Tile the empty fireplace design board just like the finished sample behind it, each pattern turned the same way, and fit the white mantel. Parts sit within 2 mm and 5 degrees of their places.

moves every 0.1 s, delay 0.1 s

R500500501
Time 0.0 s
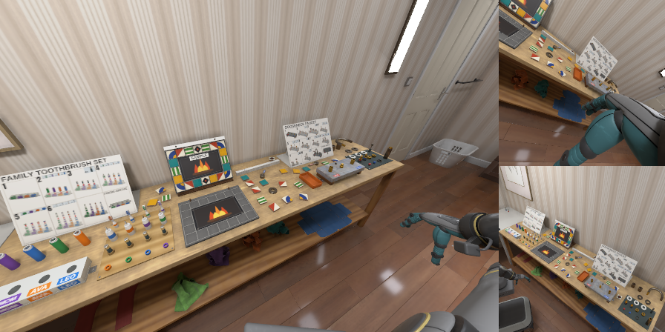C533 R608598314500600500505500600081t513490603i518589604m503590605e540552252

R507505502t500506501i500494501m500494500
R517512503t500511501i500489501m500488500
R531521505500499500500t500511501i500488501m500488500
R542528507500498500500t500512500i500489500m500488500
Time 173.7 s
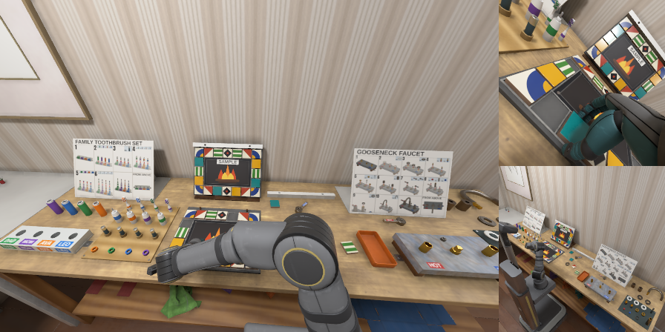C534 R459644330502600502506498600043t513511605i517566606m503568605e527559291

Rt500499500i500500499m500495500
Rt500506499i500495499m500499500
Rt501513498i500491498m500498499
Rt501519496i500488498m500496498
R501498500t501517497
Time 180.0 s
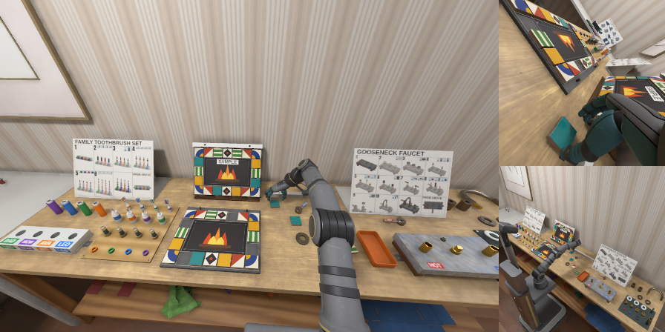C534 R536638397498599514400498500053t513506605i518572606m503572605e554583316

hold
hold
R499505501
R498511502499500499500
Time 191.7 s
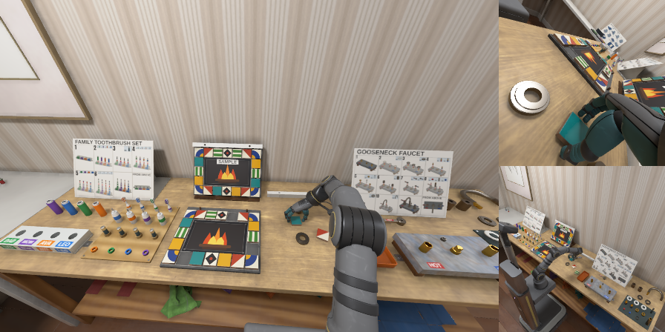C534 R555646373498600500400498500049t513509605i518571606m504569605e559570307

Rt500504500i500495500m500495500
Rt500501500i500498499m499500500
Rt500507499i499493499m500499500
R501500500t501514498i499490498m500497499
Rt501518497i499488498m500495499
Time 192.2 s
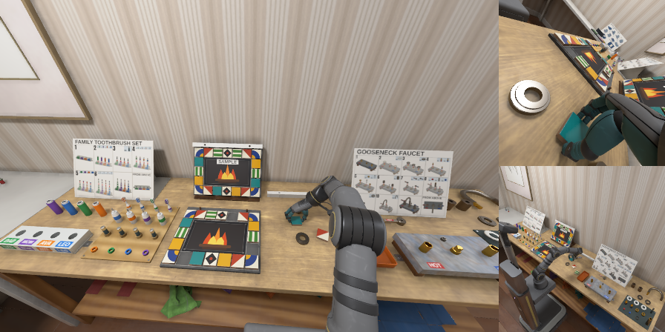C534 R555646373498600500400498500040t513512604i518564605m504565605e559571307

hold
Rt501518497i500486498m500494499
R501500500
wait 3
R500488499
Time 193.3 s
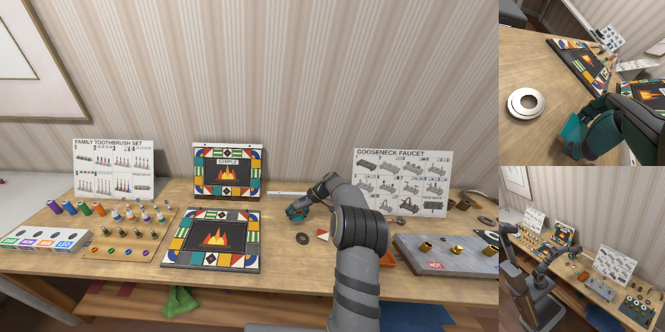C534 R553638371498600500400498500039t512512605i518563606m503565605e556565302

R457476470
R451487466499502500500
R449492465
R449497464499502500500t501519497i500487498
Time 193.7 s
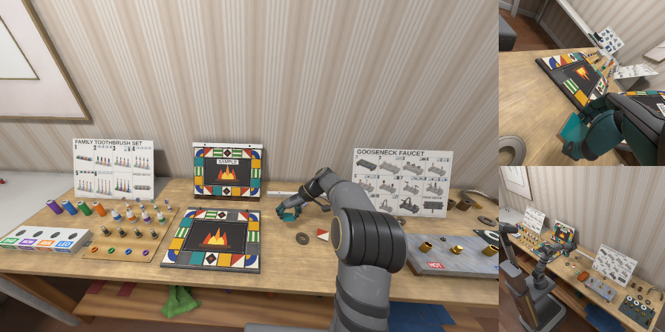C534 R541635361499600500400499502039t513512605i517563605m503564605e552562291

R449500464
R449503464500502500500
R450506465
R456512469500502501500t501517497i500488497
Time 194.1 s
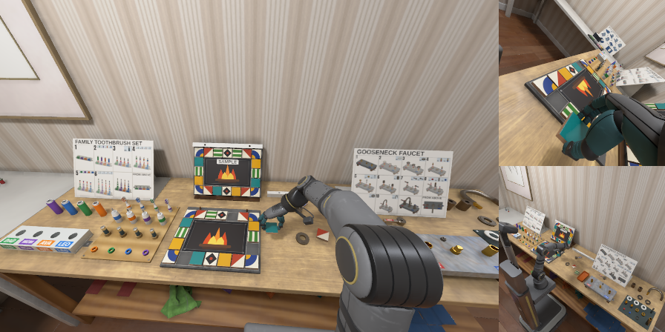C534 R523634348499600500400499504039t513513605i518564606m503565605e548556279

R463517474
R476520483t501516497i500489498m500496499
R487520490
R495514497t501517497i499488498
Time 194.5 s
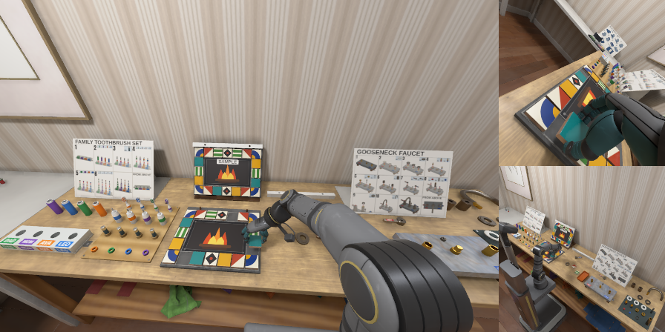C534 R510640338498600500400498506039t513512605i518564605m503565605e546554273

R499507499
hold
hold
hold
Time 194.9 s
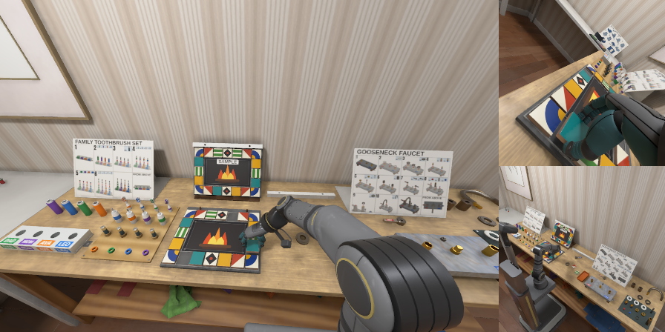C534 R508643337498600500400498506039t513513605i518564605m503565605e546555274

R501502501
R501506502500501499500
R501509502
R500509501
R500508500
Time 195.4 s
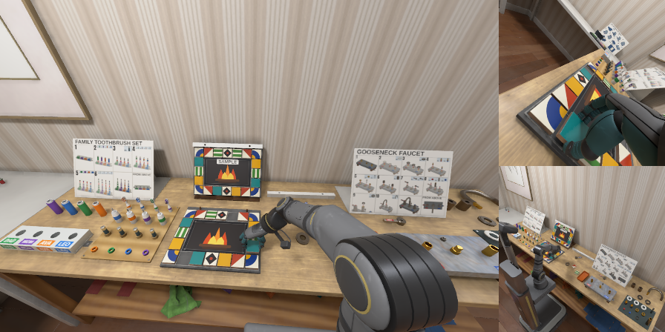C534 R508646337499600500400499507039t513513605i518564605m503565605e545555275

R500506500
hold
R501502500t501513498i500490498
R501502500t500505500i500497500m500499500
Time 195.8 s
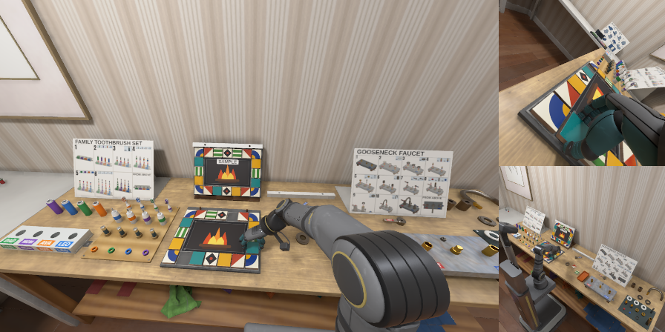C534 R508648337499600500400499507039t513513605i518564605m503565605e545555276

Rt500499500i500501500m500501500
Rt500499500i500501500m500502500
Rt500498500i500502500m500502500
Rt500498500i500502500m500502500
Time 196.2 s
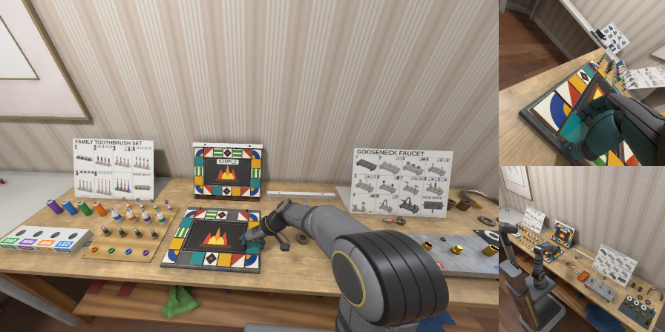C534 R508648337499600500400499507043t513511605i518566606m503567605e545555276

Rt500495500i500507500m500505500
hold
Rt500497500i500504500
Rt500499500
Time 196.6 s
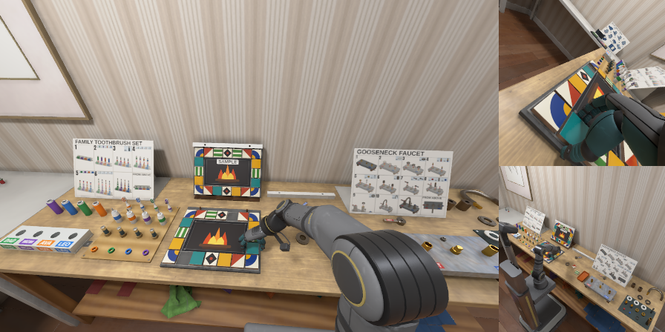C534 R508648337499600500400499507053t513506605i518572606m503571605e545555276

R501492501
R503480501
R513470503
R528466506
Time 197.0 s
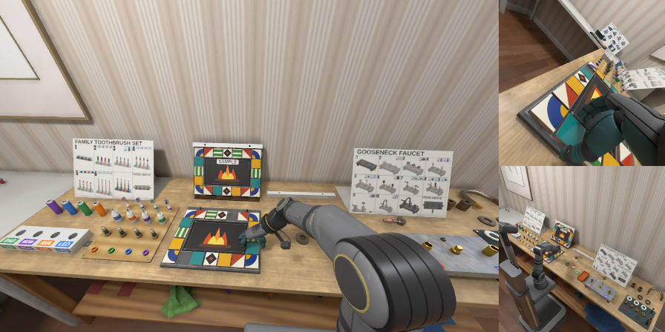C534 R509643338499600500400499507053t513506605i518572606m503572605e546555273

R544470510
R554479513
R560488514500501500500
R562494514500503500500
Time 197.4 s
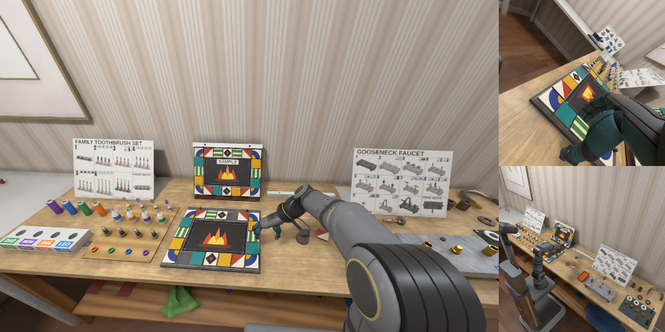C534 R526634342499600500400499507053t513506605i518572606m503572605e548554273

R563498514500507500500
R563499514499511500500
R562501514499514500500
R562501514500515500500
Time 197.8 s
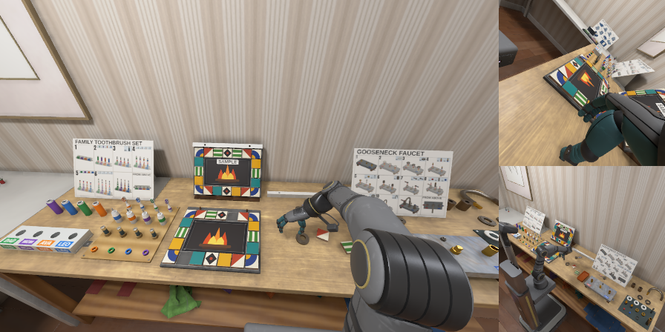C534 R548634347498600500402498518053t513506605i518572606m503572605e552556278

R562503514500515500500
R562505514500515500500
R557511513500514500500
R550516511501513500500
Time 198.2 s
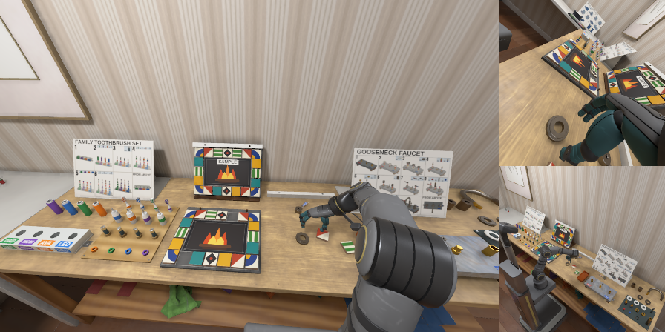C534 R569636352498600500407498536053t513506605i518572606m503572605e558559284

R537520508501510500500
R523521505
R511517503
R503510501500501499500
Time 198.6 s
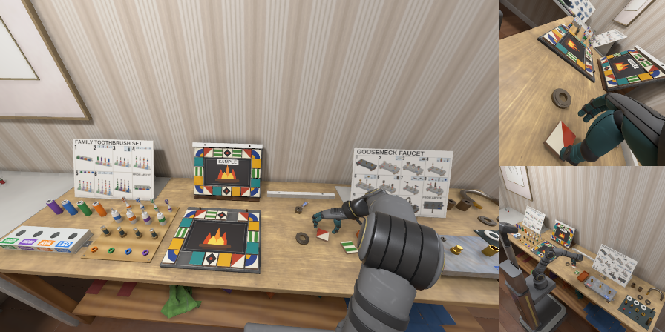C534 R580643354497600501410497544053t513506605i518572606m503572605e562563289

hold
hold
R500500500
hold
R500503500
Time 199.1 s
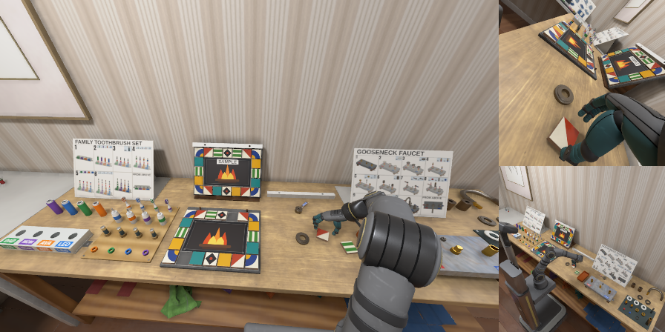C534 R580644354498600501410498544053t513506605i518572606m503572605e562563289

R500508499
R500512499
R500515500
R500514500e500504508
